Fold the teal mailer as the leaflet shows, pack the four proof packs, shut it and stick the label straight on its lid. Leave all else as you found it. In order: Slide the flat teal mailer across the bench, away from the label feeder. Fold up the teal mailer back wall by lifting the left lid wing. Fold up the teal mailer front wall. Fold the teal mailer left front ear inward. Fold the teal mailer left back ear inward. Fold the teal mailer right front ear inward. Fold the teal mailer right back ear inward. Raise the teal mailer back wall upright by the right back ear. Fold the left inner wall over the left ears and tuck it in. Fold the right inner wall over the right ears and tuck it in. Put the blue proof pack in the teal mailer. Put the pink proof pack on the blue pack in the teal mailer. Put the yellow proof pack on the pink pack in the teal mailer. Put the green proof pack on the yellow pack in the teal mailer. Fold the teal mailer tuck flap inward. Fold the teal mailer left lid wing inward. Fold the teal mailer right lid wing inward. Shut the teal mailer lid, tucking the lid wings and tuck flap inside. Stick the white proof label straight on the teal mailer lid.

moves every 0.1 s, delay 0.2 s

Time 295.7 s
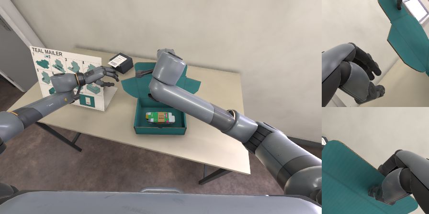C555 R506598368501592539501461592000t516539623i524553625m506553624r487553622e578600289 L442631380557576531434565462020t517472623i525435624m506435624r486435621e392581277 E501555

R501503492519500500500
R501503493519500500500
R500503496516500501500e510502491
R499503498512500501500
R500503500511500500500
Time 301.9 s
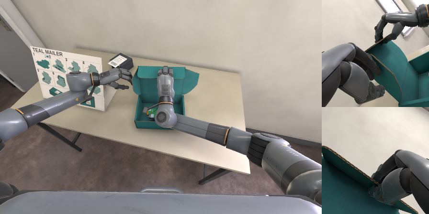C555 R506611376504526596501404526000t517540623i524555625m506556625r487554621e581604283 L464627371560576524429564471020t517472623i525436624m506435624r486435621e391579278 E501555

L512501496501484500500
L513501498501485500500i500497500
L513501499500485500500
L512501499500485500500
L507501500500490500500i500496501
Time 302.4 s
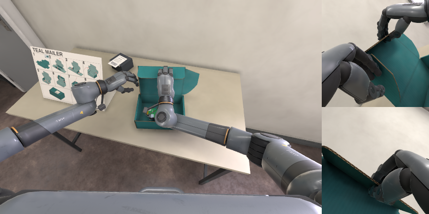C555 R506611376504526596501404526000t517540623i524555625m506556625r487554622e581604283 L470627368551576539440565453019t517472623i525437625m506435624r486435621e388586266 E501555

hold
hold
Rt504521491m500492496r500495498
L499501503500501500500
L495501503500506500500
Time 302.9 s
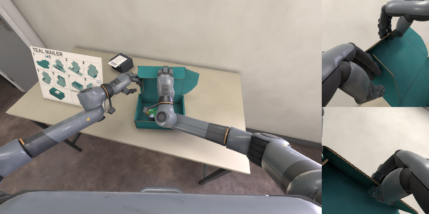C555 R506611376504527596501404527000t517540623i524555626m506556625r487554622e581604283 L473627368545576546447565445020t517472623i525435625m506435624r486435621e390592261 E501555

L490502505500511500500
L488501506499513500500
L488501506499514500500i500498500
L488501506500514500500
L487501506500514500500
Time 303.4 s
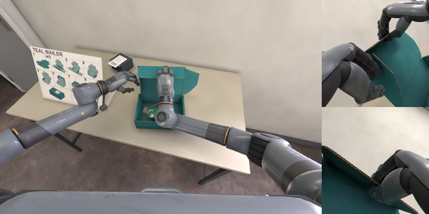C555 R506611376504527596501404527000t517540623i524555626m506556624r487554621e581604283 L469627369552576538439565454020t517472623i525434625m506435624r486435621e388586266 E501555

L487501509499514500500i500499500
L488502511499514500500
L488503512499514500500
L488503512499513500500i500501500
L489502513500510500500
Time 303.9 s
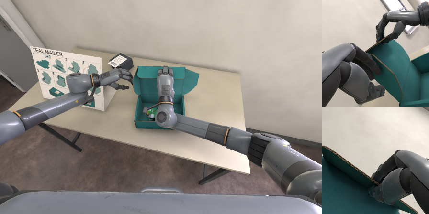C555 R506611376504527596501404527000t517540623i524555626m506556624r487554621e581604283 L463627372560576524429565472021t517472623i525433625m506435624r486435621e390579277 E501555

L490502514500506500500
L493502509500503501500i500501500
L497502504
hold
hold
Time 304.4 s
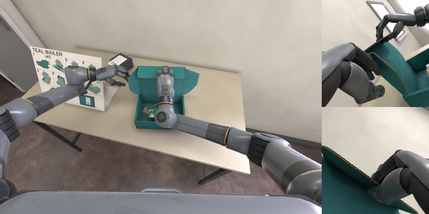C555 R506611376504527596501404527000t517540623i524555626m506556624r487554621e581604283 L458628376563576515426565482020t517472623i525435625m506435624r486435621e398578287 E501555

hold
L500501502
hold
L500502503
hold
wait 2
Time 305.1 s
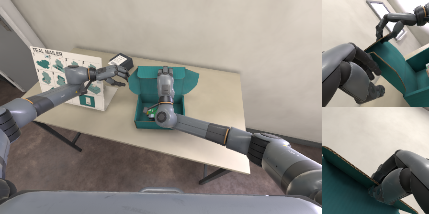C555 R506611376504527596501404527000t517540623i524555626m506556624r487554621e581604283 L458628377562577515426564482020t517472623i525435625m506435624r486435621e398578288 E501555

R500501502500500500500
hold
hold
hold
hold
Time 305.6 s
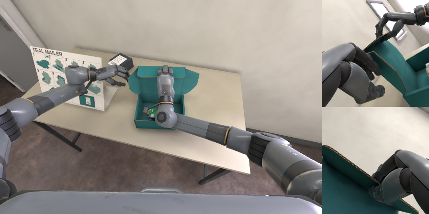C555 R506610376504525597500403525000t517540623i524555625m506555624r487554621e581604283 L458628377562577515426564482020t517472623i525435625m506435624r486435621e398579288 E501555

hold
R500500501500500500500
hold
hold
L500500500
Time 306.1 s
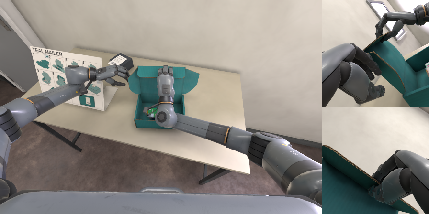C555 R506610376504525597500403525000t517540623i524554625m506555624r487554621e581604283 L458628377562577515426564482020t517472623i525435625m506435624r486435621e398578288 E501555

Rt503520492i499485494m500495498 Lt500502500i500498500m500498500r500498500
Rt501509497i499493498m500498499r500498499 Lt500507500i501493500m500492500r499493500
Rt500499500i500501500m500501500r500501500 Lt500508500i501492500r499493500
hold
Rt500499500i500502500m500502500r500502500
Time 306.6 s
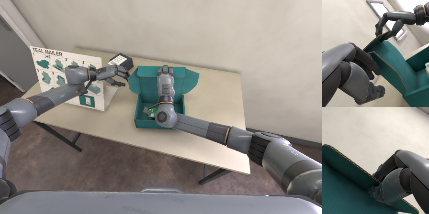C555 R506610376504524597500403524000t517539623i524554625m506555624r487553621e581604283 L458628377562577515426564482025t517474623i525433625m506433624r486432621e398578288 E501555

R500502501t500498500i500502500m500502500r500502500 Lr500499500
Rt500496500i500503500m500503500r500504500
Rt500490500i501510499m500510500r499508499
Ri501511498m500511499r499508499
Rm500510499r499509499
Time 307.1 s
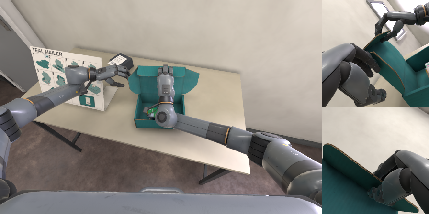C555 R506610376504525597500403525006t517537623i525559626m506559625r486558622e581604283 L458628377562577515426564482036t517480623i526427625m506427624r485427621e398578287 E501555

Ri500504499m500503500r499507499
Ri500498500m500498500r500503500
Rt500505499i500500501m500500501r500498501
Rt501514497i500495500m500499500
Rt502522494i499491498m500497499
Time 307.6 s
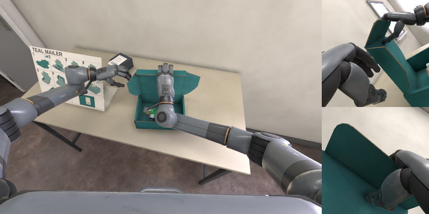C555 R506610376504525597500403525025t517528623i526569624m506569624r485570620e581604283 L458628376563577515426564482036t517480623i526427625m506427624r485427621e398578287 E501555

Rt502519493i499491497
Rt501510497m500496499r500498500
R500499499495500501500t500499501i500499500m500499500r500497500
R500498497492500501500t499494503i500501501
R501496496489501500500t499493503i500502501m500501501r500497500
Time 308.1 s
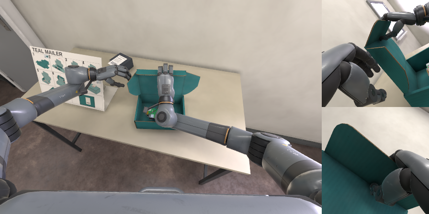C555 R506610376504525597500403525001t518547618i525562623m506565623r486566621e581604283 L458628376563577515426564482036t517480623i526427625m506427624r485427621e398578287 E501555

R501492496486501500500t499493503
R500486493483500501500t499485503i500503501m500501501r500503500 L500498499500497499500
R500482488483500501500i500502501 L500496498500493499500
R502476478485500501500 L500492496501489499500
R505470468488500500500e509501492 L500487494501485499500
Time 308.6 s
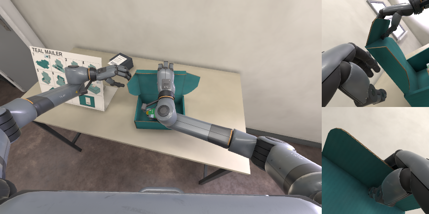C555 R506607373504547588502412547012t517537623i525565624m506566624r486563621e584605279 L458628376563576516426565480036t517480623i526427625m506427624r485427621e398578286 E501555

R515472466492497500500 L501486492501482500500
R528479471494493499500 L501486492501481500500
R541490481495489499500 L502486493501482499500
R549499491496486499500e563466464 L503486494502482499500
R552505497497484499500e563453459 L503487494502482499500
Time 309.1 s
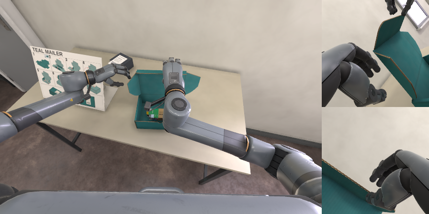C555 R513595359499564577499423564022t516527624i525566625m506566624r486566621e594604273 L458622374556576534435565461036t517480623i526427625m506427624r485427621e388577272 E501555

R552506499498483499500e555448455 L502487493501482499500
R549508501498483499500e540453457 L501487493501482499500
R545510503498483499500 L500487494501481500500
R539515510497483499500 L501487494501481500500
R533522517497482499500 L501487494501482500500
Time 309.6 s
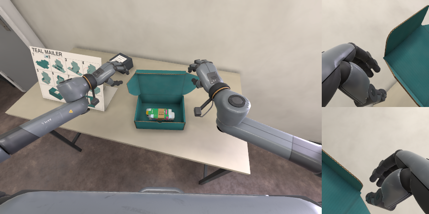C555 R538596356479568570477427564022t516527624i525566625m506566624r486566621e623582251 L458614371543574552452567444036t517480623i526427625m506427624r485427621e385585257 E501555

R527528524497482499500 L501487495501482499500
R522533529497483499500 L502487496502482499500
R517534532497483499500 L502487496502481500500
R515535532498482498500 L503487495501481500500
R516535532498482498500 L504486494501482499500
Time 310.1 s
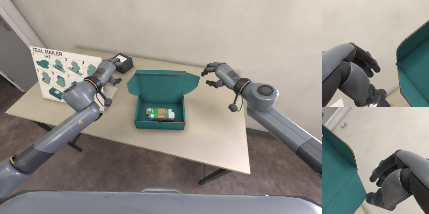C555 R555609365461573556456431558022t516527624i525566625m506566624r486566621e618592245 L458607369523572565474569432036t517480623i526427625m506427624r485427621e394601246 E501555

R517535532497483498500 L506487494501482499500
R515529528497485498500 L509486494502482500500
R512522521498489499500 L513485493503482500500e536518510
R507513512499494499500 L524486491504486499500e534514511
R503505504 L537488489505492499500
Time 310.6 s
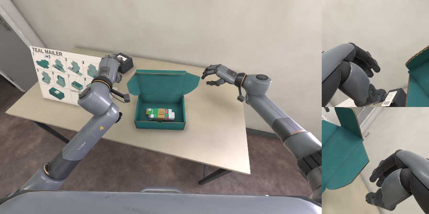C555 R563627381447576538438435544022t516527624i525566625m506566624r486566621e606596270 L459599366500571571499571429036t517480623i526427625m506427624r485427621e412615245 E501555

L546492489505500500500
L550496490505506501500
L550499491506509501500e511502508
L550500492506510500500
L542500493504509500500
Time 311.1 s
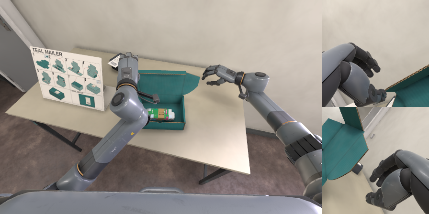C555 R564630384445576535435435541022t516527624i525566625m506566624r486566621e602595277 L479594361493565576507576436036t517480623i526427625m506427624r485427621e427620251 E501555

L533499494503507500500
L519499496502504500500
L507500499501502500500
R500500500
hold
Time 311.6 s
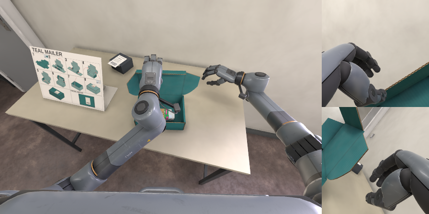C555 R564630384446576535435435541022t516527624i525566625m506566624r486566621e602594276 L499593358503559581498581441036t517480623i526427625m506427624r485427621e432621254 E501555

hold
L500500499
hold
L500499498
L500499498
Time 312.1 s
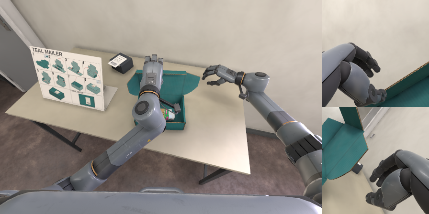C555 R565630384446576535435436541022t516527624i525566625m506566624r486566621e603594276 L499593358504558581498581442036t517480623i526427625m506427624r485427621e432621254 E501555

hold
L500500499
hold
hold
L499508498506499500500
L499519496513499499500e483497491
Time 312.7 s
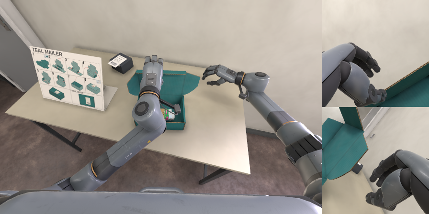C555 R565630384446576535435436541022t516527624i525566625m506566624r486566621e602594276 L500593357504558581498581442036t517480623i526427625m506427624r485427621e432621253 E501555

L500524503512500500500e484496499
L500520517506501500500
L501515526
L502514528
L501510520
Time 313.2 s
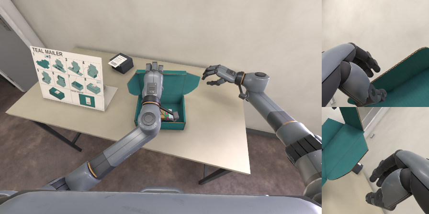C555 R565630384446576535435436541022t516527624i525566625m506566624r486566621e603595276 L500602361504546589499589454036t517480623i526427625m506427624r485427621e428620253 E501555

L500504508
hold
hold
Li500502500m500501500r500501500
Lt500496500i499506500m500505500r500505500
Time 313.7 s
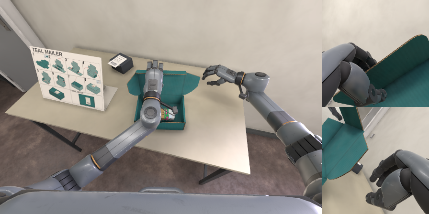C555 R565630384446576535435436541022t516527624i525566625m506566624r486566621e603594276 L500605368504546589499589454036t517480623i526427625m506427624r485427621e429619258 E501555

hold
Lt500496500i499506500m500505500r500505500
Lt500497500i499506499m500505500r500505500
Lt500497500i499506499m500505500r500505500
Lt500497500i500505500m500505500r500505500
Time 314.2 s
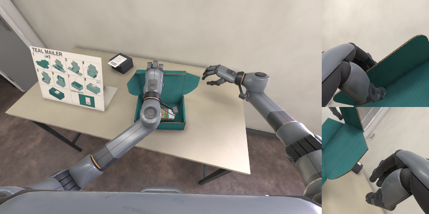C555 R565630384446576535435436541022t516527624i525566625m506566624r486566621e603594276 L500605368504546589499589454026t517476623i525434625m506433624r486432621e429619258 E501555

Lt500497500m500505500r500505500
Lt500497500i500504500m500505500r500505500
Lt500496500i500505500m500505500r500505500
Lt500496500i500505500m500505500r500506500
Lt500496500i500505500m500505500r500506500
